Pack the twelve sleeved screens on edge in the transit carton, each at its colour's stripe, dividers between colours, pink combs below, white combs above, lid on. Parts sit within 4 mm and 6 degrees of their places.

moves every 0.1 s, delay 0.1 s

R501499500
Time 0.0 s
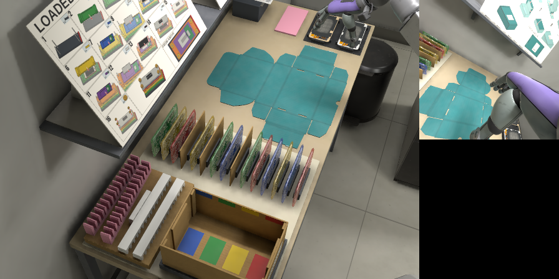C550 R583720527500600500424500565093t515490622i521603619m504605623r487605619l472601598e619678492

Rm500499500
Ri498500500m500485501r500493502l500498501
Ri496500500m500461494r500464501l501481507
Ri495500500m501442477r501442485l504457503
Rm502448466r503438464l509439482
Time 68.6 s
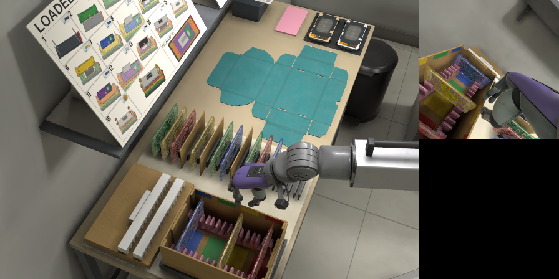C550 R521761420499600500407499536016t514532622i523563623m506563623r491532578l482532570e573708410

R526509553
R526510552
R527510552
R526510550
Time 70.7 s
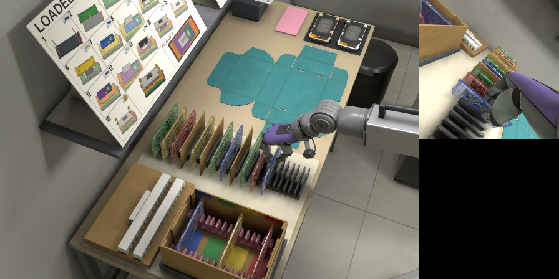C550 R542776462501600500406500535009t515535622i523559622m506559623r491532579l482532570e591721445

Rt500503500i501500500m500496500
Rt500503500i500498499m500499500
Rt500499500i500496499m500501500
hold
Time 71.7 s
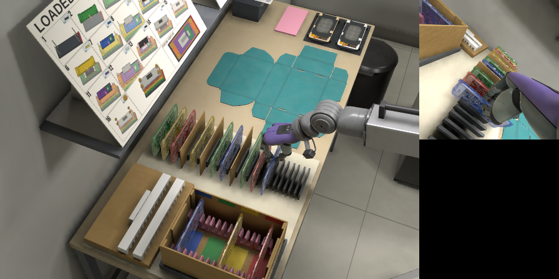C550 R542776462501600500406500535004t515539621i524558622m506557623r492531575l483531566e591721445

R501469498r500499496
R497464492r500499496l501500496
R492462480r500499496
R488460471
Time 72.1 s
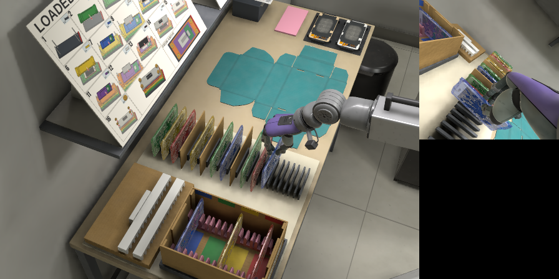C550 R541765461500600500406500535004t516539621i524559622m507556623r492530571l484530562e591711444

R486459466499499501500r500499496l500500497
R483461466
R478466466r500499496
R470475467500499500500
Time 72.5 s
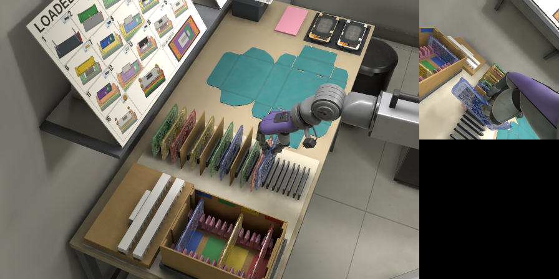C550 R536749449500600500406500534004t516539621i524559622m507556623r492528567l484531558e587699434

R463486468500498500500t500510496r500500497l500500499
R457494469
R454498470
R452500469499499500500
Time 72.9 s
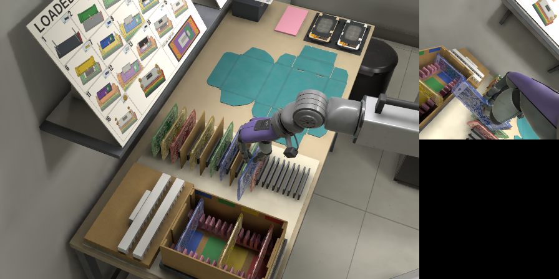C550 R521743435500600500406500533004t516539621i524559622m507556623r492528565l483531557e573693424

R452500470
R452500470500499501500
R452500470500499501500m499492496r500501498
R456500471500499501500
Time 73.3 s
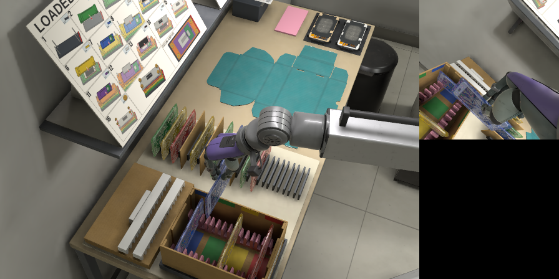C550 R502743423501600500405501532004t516539621i524559622m507556623r492528565l483531556e554693414

R460500474500499501500
R468499479500499501500
R476499485
R486498491
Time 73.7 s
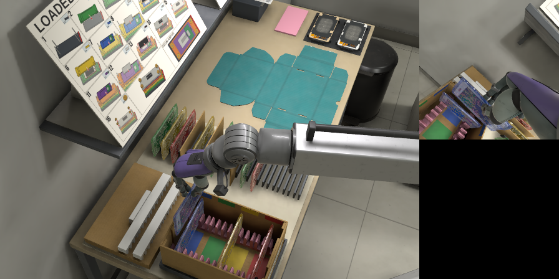C550 R485744412501600500405501531004t516539621i524559622m507556623r492529564l483531556e537693406

R494498496
hold
hold
hold
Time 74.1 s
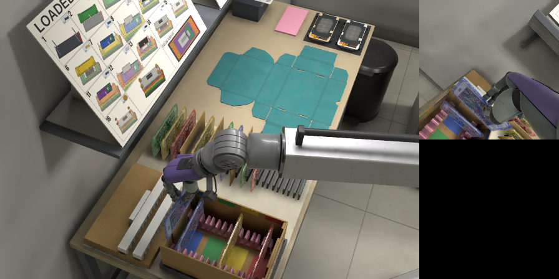C550 R481744410500600500405500530004t516539621i524559622m507556623r492529564l483531556e534693404

hold
R501504500501498501500
R501512500502496501500
R501523500502497501500
R501531500
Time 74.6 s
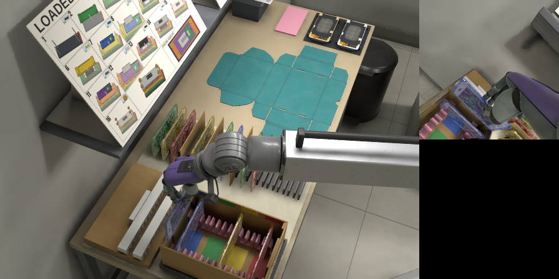C550 R481747410500600502404499527004t516539621i524559622m507556623r492529564l483531556e534696404

R502535500
R502533500
R501526500
R501518500
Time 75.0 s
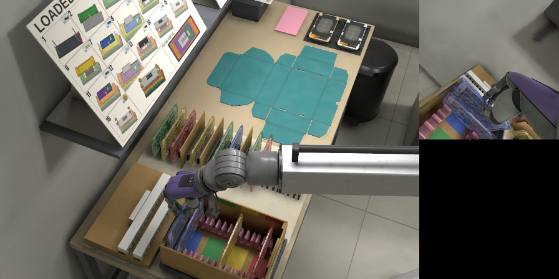C550 R481761410499600502404499527004t516539621i524559622m507556623r492529564l483531556e534707404

R501508500
hold
hold
hold
R501499500t499505498i500498499m499496498
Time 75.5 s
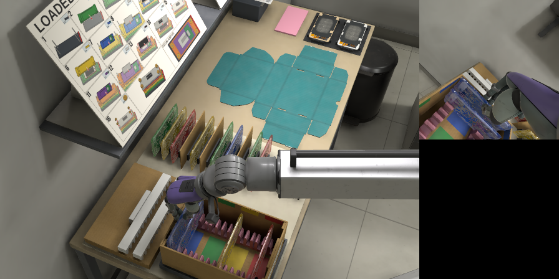C550 R481764410499600502404499527004t516539621i524559622m507556623r492529564l483531556e534712404

R501500500t500499500i500499500m500499500r500500499
Ri500501500m500501500r500500499
Rr499500500
Rt500500499i500502500m500502500r499500500
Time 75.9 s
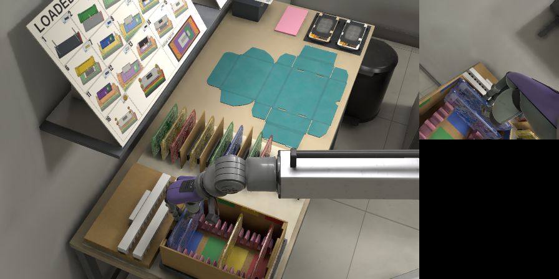C550 R481765410499600502404499527006t516536622i524558622m507556623r493529564l483531556e534712403

Ri500504500m500502500r500500499
Rt500498499i501508500m500504500r501500500
Rt500498500i501507500m500505500
hold
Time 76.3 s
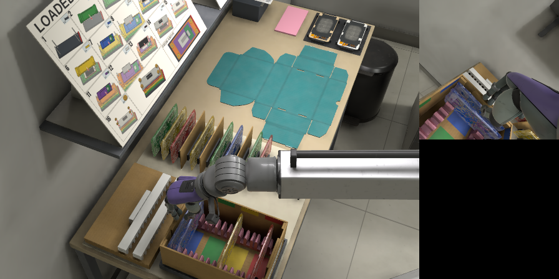C550 R481765410499600502404499527009t516535621i524561622m507558622r493529564l483531556e534712403

Rm501505501
R502496501r499500499
R503489503
R509486509i500499500m501503502
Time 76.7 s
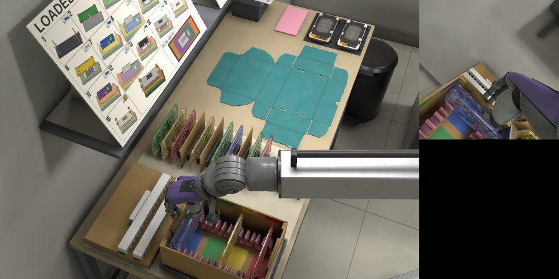C550 R481764410499600502404499527015t516534621i524565622m507561622r493529564l483531556e534712403

R518487518500501500500t500499500m500502500r500500504l500500502
R527492527i499499501m499501500r499501509l500500508
R535497535500502500500l500500507
R539500540499502500500l499501510
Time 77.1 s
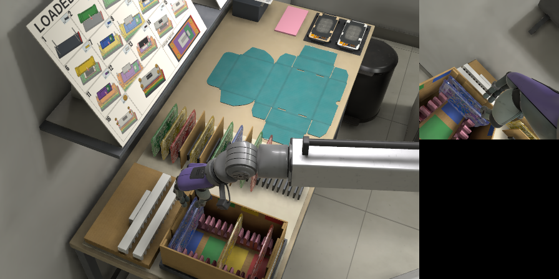C550 R488760418499600502404499528016t515533621i524565623m507564623r492529570l483530561e540708409

R541501542499502500500t500499501i500499500r500501503
R541503542i500498500m500499500r500501503
R541505541500502499500r500501503
R541507541500502499500i500499500r500501503l501501502
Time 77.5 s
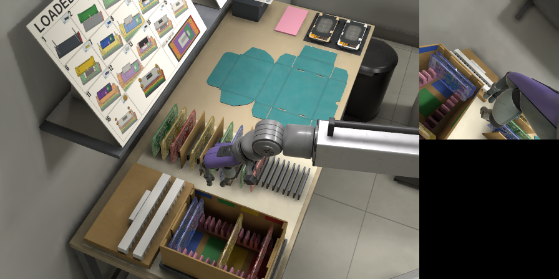C550 R504762435499600501405499530016t515532622i524563623m507563623r492530576l482531568e555709422

R540509541500502500500l501501502
R540510541500502500500l500501502
R540509541
R538508539500502499500
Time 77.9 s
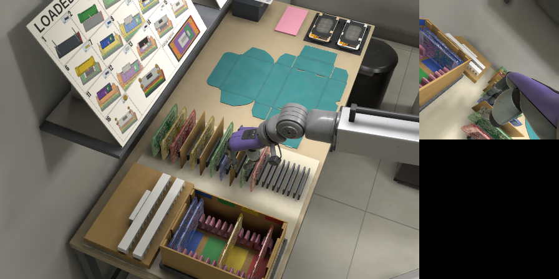C550 R520765451499600501406499533016t515532622i524563623m507563623r492531578l482532570e570712435

R535507535
R528506529500502500500
R521504522
R514502513
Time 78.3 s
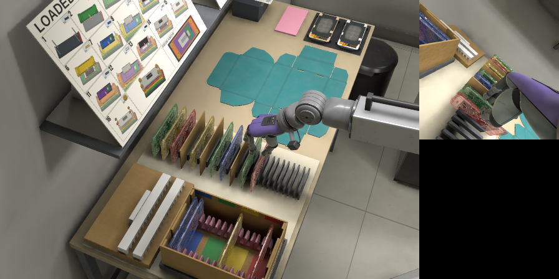C550 R532769464499600500406499535016t515532622i524563623m507563623r492531578l482532570e582715446

R507500506
hold
R501499500
hold
hold
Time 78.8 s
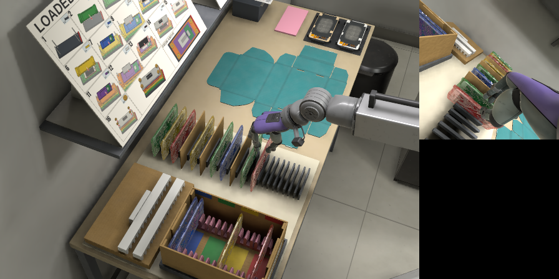C550 R534769466499600501406499535016t515532622i524563623m507563623r492531578l482532570e585715449

hold
R501506499499501499500
R502513498
R502517498
R502515499t500502500i500497500m500498500
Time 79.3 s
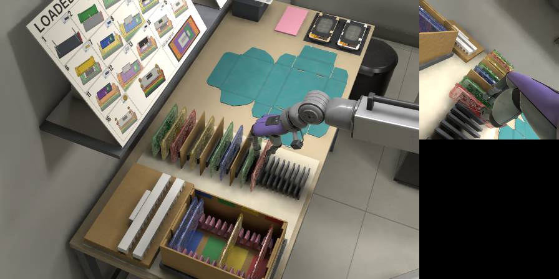C550 R535773466500600500407501536016t515532622i524563623m507563623r492531578l482532570e584717449

R501509500t500506500i500494499m500495500
R501504500m500495500
Rt500505500i500495499m500495500
Ri500498500m500495500
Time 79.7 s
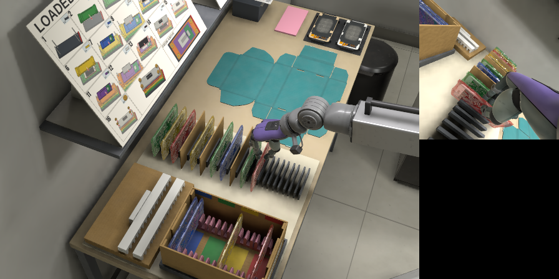C550 R535776466500600500407500536007t515536622i524558622m507558623r492531578l482532570e584721448

Rt500500499i500501500m500494500
Rt500505498i499498500m500498499
Rt501510497i499496499m499497498r500499497l501500498
Rt501515494i499493498m499495496r500499496l502499496
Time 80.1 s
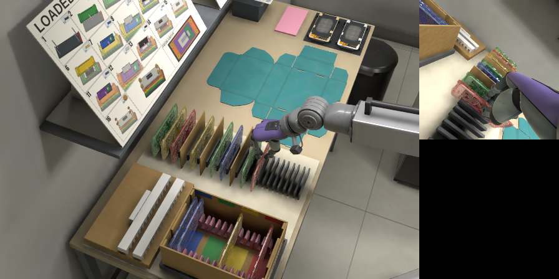C550 R535776466500600500407500536005t515536622i523557622m507556624r492531578l482532570e584721448

Rr500499496
Rt501513495m499493497r500499496l502499496
Rr500499496l501499496
R501494500r500499496
